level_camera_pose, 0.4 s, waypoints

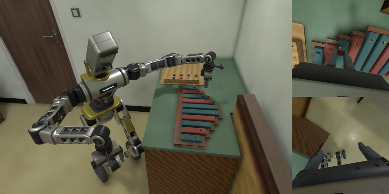R -212 752 502, 0 100 0, -79 0 -61, 110. L 363 748 1105, 0 100 0, -19 0 -98, 20. Base. Camera 1652, -4 60 80, 100 7 0
R447688375500600500421500439110 L591687526500600500481500402020 B500500500

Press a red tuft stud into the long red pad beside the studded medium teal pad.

L592691508500600500480500402000
